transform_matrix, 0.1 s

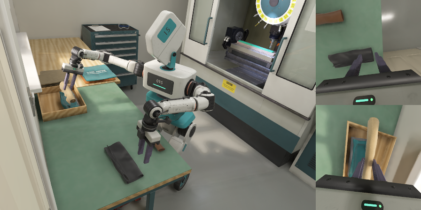R 466 -527 140, 34 -12 -93, 88 -33 36, 29. L 607 253 122, 7 -7 -100, 39 92 -4, 50. Base. Camera 1191 687 837, -72 -47 -51, -59 80 8
right matrix: 0.345 0.876 0.337 0.466 0.938 -0.325 -0.116 -0.527 0.008 0.357 -0.934 0.140; gripper: 0.029
left matrix: -0.916 0.395 0.068 0.607 0.391 0.918 -0.068 0.253 -0.090 -0.036 -0.995 0.122; gripper: 0.050
base: 0.000 0.000 0.000

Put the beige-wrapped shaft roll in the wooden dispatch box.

right matrix: 0.370 0.862 0.346 0.476 0.929 -0.343 -0.139 -0.562 -0.001 0.373 -0.928 0.140; gripper: 0.020
